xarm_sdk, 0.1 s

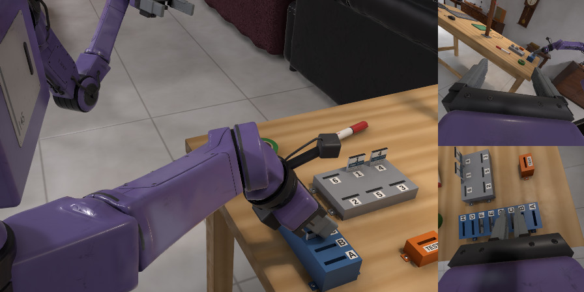R 560 -245 73, 66 14 -74, 21 -98 0, 16. L 410 437 166, 61 -79 -7, -76 -61 22, 94. Camera 330 -683 547, 14 80 -58, 99 -17 1
right.set_servo_cartesian([560.2, -244.9, 73.1, 179.8, -42.1, 12.4])
right.set_gripper_position(148)
left.set_servo_cartesian([409.8, 437.0, 165.9, 107.4, -76.7, 20.9])
left.set_gripper_position(850)

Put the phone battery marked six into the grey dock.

right.set_servo_cartesian([558.6, -245.1, 65.7, 179.8, -42.0, 12.3])
left.set_servo_cartesian([409.5, 437.2, 165.9, 107.3, -76.7, 21.1])
